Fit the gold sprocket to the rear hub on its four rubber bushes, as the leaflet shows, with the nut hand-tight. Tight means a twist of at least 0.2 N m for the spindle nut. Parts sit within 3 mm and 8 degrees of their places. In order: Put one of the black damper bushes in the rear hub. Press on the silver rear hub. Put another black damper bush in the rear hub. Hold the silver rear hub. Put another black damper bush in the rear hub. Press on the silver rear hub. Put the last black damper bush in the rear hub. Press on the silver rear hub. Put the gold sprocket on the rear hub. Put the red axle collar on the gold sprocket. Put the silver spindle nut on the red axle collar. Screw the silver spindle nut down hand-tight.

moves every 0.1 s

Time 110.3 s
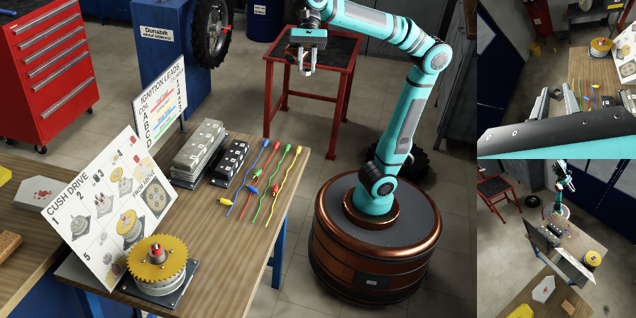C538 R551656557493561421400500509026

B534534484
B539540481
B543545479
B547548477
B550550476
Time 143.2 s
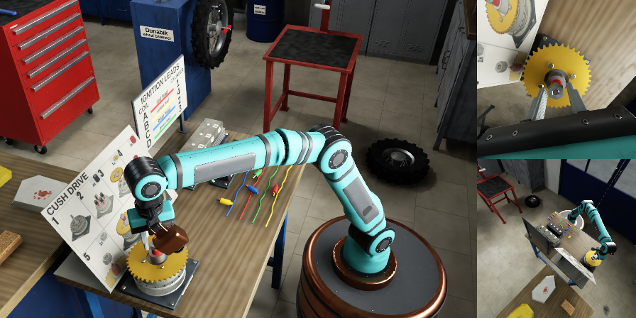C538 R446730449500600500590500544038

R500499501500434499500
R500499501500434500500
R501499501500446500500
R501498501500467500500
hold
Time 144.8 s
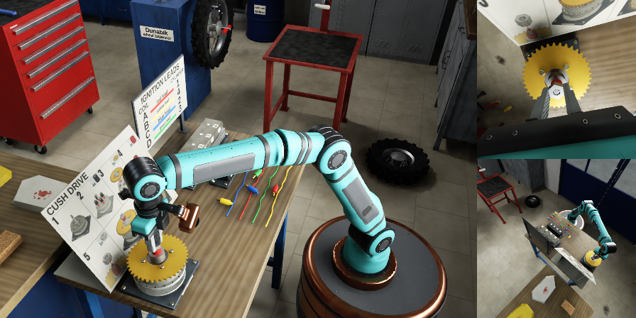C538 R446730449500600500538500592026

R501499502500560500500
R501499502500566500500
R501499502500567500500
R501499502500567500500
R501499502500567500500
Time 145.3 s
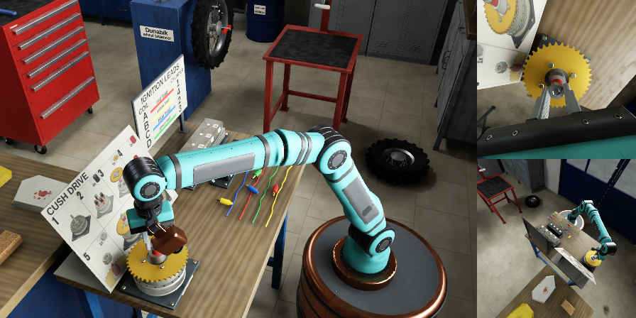C538 R446730449500600500597500523026

R501499502500567500500
R501499502500567500500
R501499502500567500500
R501499502500567500500
R501499502500567500500
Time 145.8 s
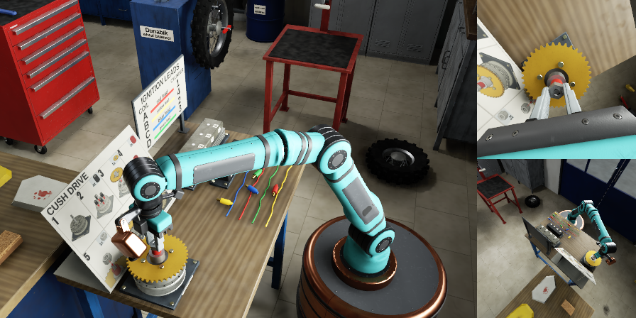C538 R446730449500600500572500430026

R501499502500567500500
R501499502500567500500
R501499502500567500500
R501499502500567500500
R501499502500567500500
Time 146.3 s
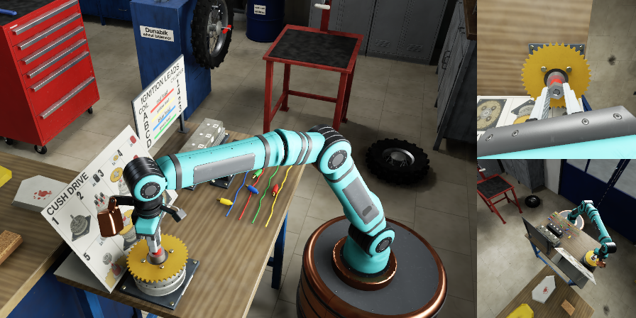C538 R446730449500600500479500402026

R501499502500567500500
R501499502500567500500
R501499502500567500500
R501499502500567500500
R501499502500567500500
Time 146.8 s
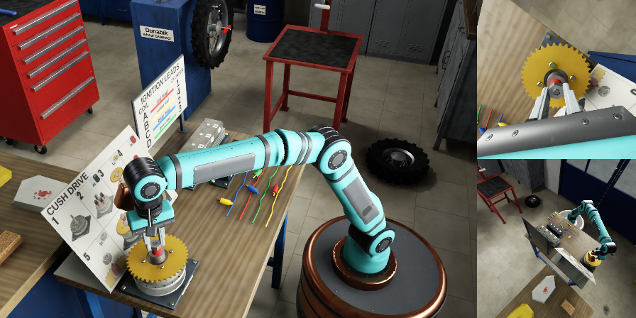C538 R446731449500600500406500465026

R501499502500567500500
R501499502500567500500
R501499502500567500500
R501499502500564500500
R501499502500545500500
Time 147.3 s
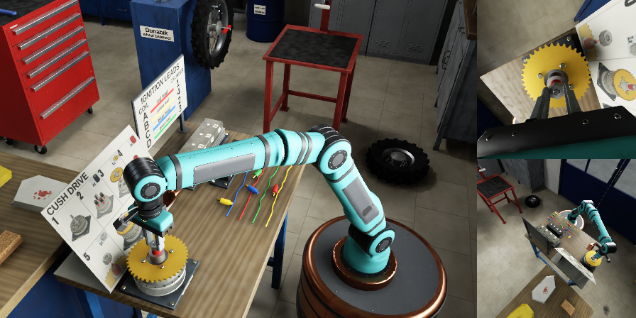C538 R446731449500600500420500560026

hold
R501499502500507500500
hold
hold
R501499502500500500512
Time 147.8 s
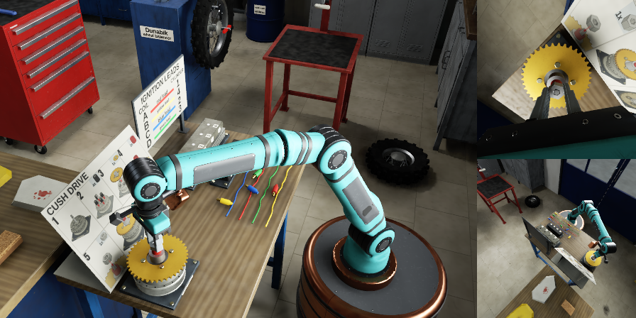C538 R446731449500600500433500575026

hold
hold
hold
R501498501500497500500
R501498501500478500500
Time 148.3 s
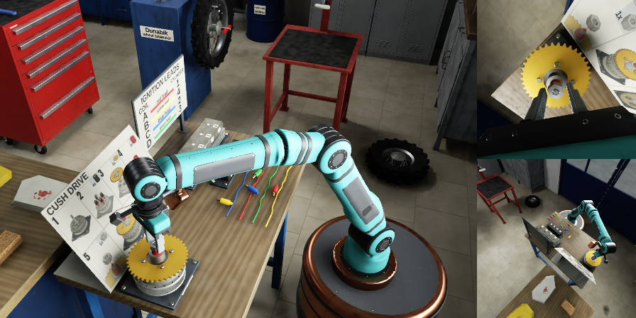C538 R446731449500600500432500573038

R501498501500457500500
R501499501500440500500
R501499501500435500500
R501499501500434500500
R501498501500434500500
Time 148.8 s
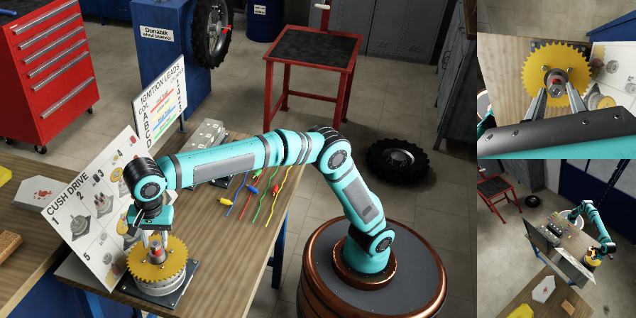C538 R446731449500600500400500493038

R501498500500433500500
R501499500500433500500
R501499500499434500500
R501499501499434500500
R501498501499434500500
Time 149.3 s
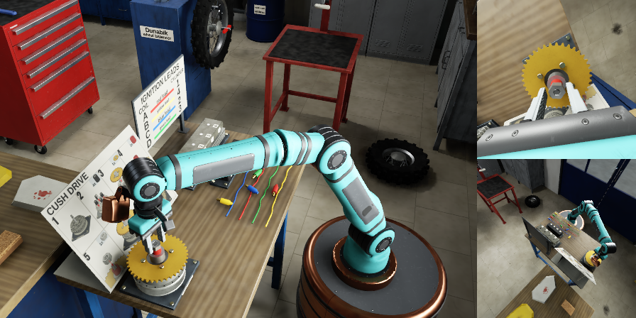C538 R446731449501600500453500412038

R501498501500434501500
R501499501500434501500
R501499501500434500500
R501499501500434500500
R500498501499434500500
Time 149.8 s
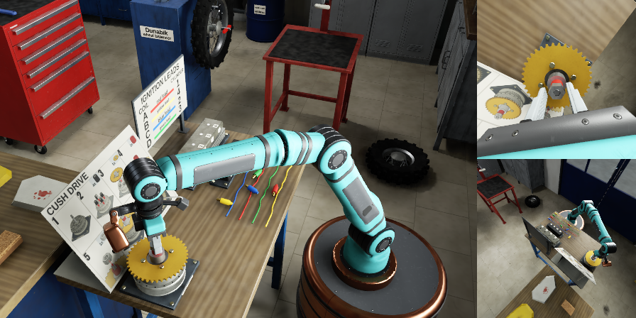C538 R446731449500600501549501413038

R500498501499433500500
R501498502500433499500
R501499501500434499500
R501499501500434500500
R501499501500434500500
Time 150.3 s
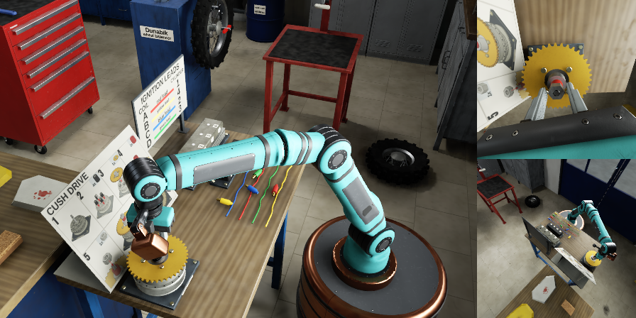C538 R446731449500600500600500495038

R501498501500434500500
R501498501500434499500
R500498501500434499500
R501499501500434500500
R501499500500437500500
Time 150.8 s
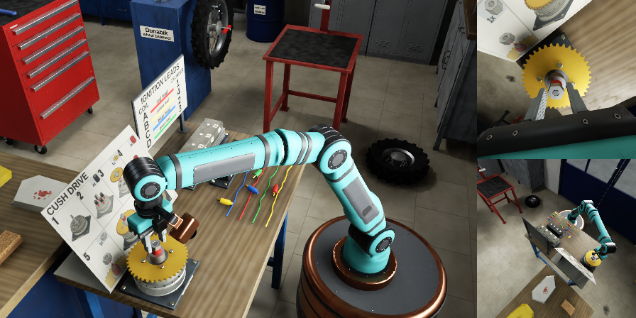C538 R446731449500600500558500582038

R501499500500456500500
hold
R501499501500494500500
hold
R501498501
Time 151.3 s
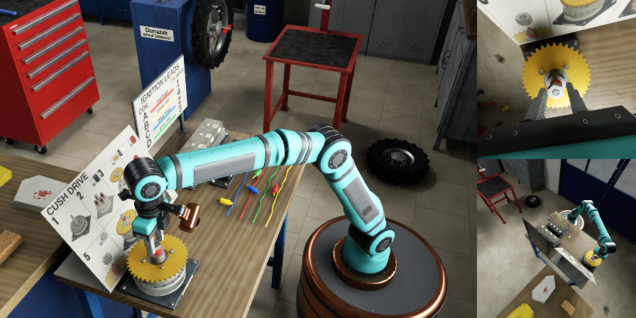C538 R446731449500600500532500595038

R501498501500500500462
hold
hold
hold
R501499502500504500500
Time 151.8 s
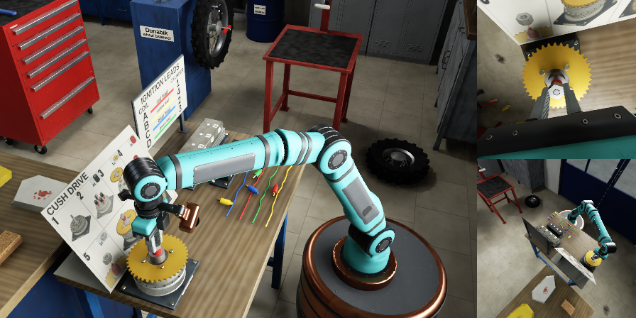C538 R446731449500600500531500595026

R501499502500522500500
R501499502500543500500
R501499502500558500500
R501499502500564500500
R501499502500565500500
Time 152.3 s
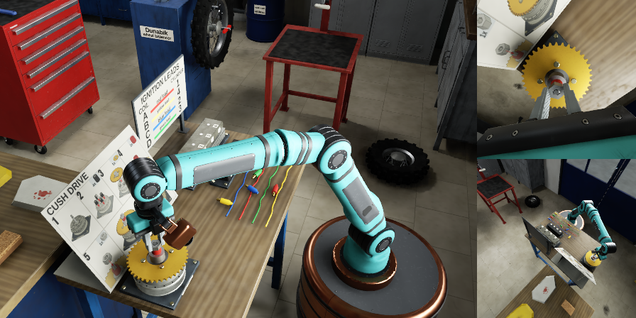C538 R446731449500600500585500553026

R501499502500565500500
R501499502500565500500
R501499502500565500500
R501499502500565500500
R501499502500565500500
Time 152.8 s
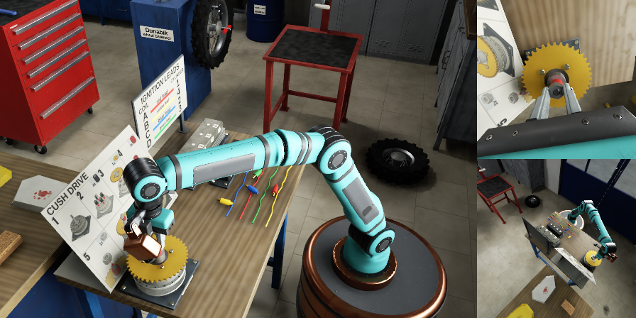C538 R446731449500600500591500459026

R501499502500565500500
R501499502500566500500
R501499502500566500500
R501499502500565500500
R501499502500565500500
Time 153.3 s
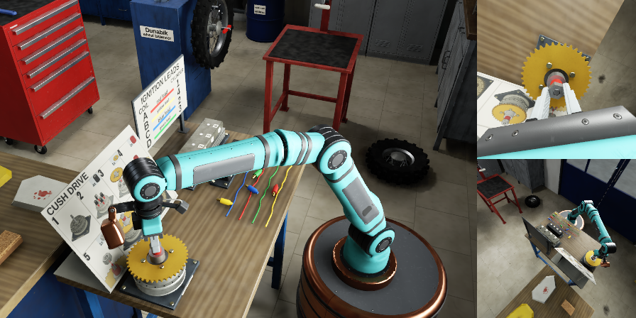C538 R445731449500600500517500401026

R501499502500565500500
R501499502500565500500
R501499502500565500500
R501499502500565500500
R501499502500565500500
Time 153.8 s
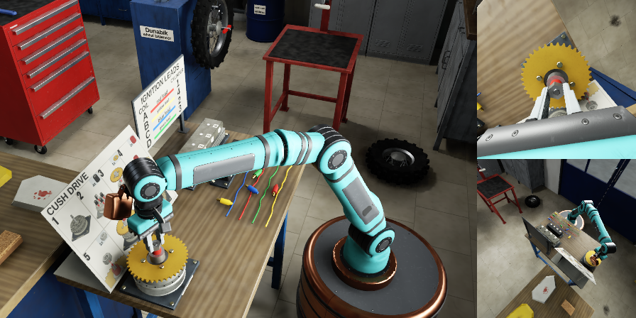C538 R445731449500600500428500431026

R501499502500565500500
R501499502500562500500
R501498502500545500500
hold
hold
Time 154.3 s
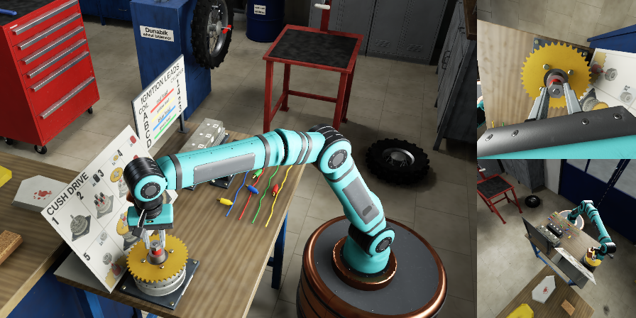C538 R445731449500600500401500490029

hold
hold
R501499501500502500514
hold
hold
hold
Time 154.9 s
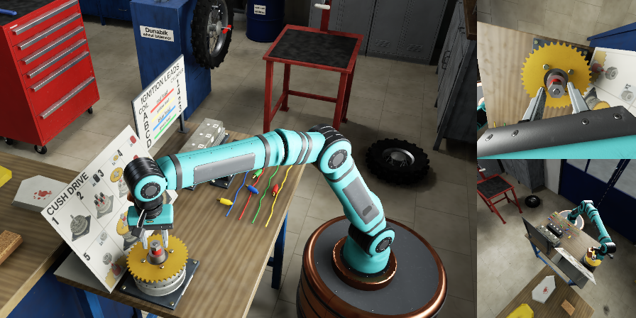C538 R446731449500600500400500492042

R501494501
R501486501
R502475501
R504465502
R508457504
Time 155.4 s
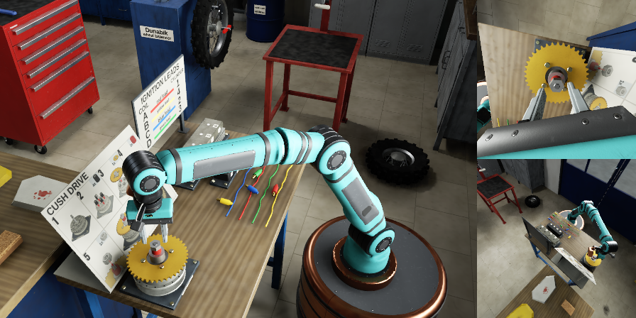C538 R446724449500600500400500492042

R515452508
R520454511
R524460513
R522470512
R519479510
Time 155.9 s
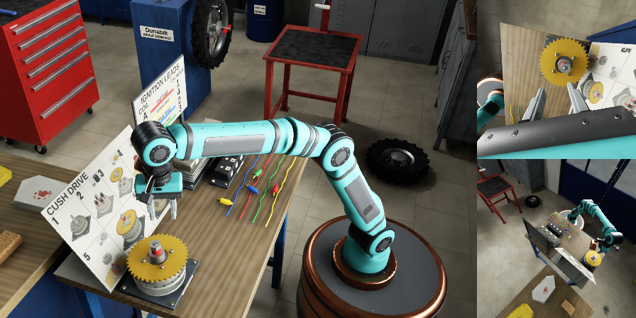C538 R454706453500600500400500492042

R512488507
R507494504
hold
hold
R501498501
hold
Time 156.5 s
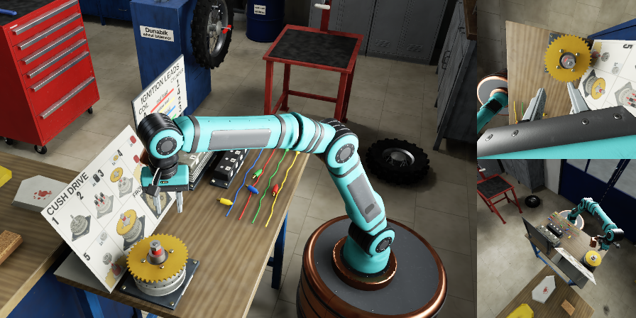C538 R457703455500600500400500492042

hold
hold
hold
hold
hold
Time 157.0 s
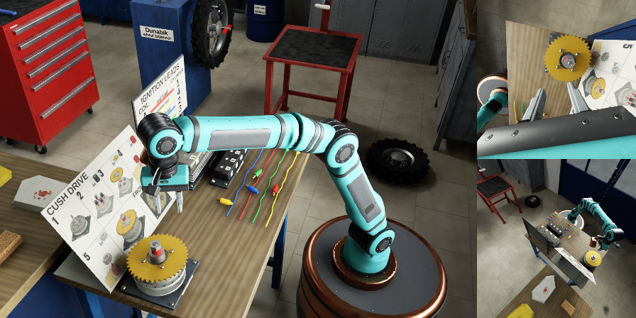C538 R457703455500600500400500492042

hold
hold
hold
hold
hold
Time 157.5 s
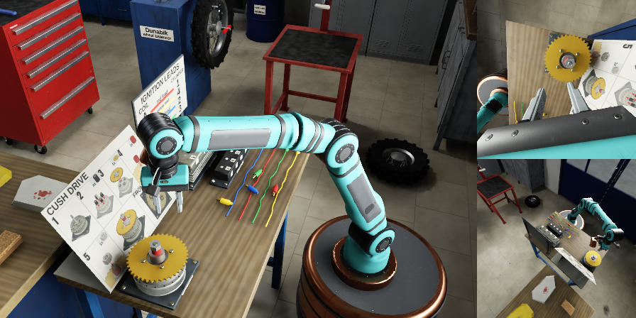C538 R457703455500600500400500492042

done
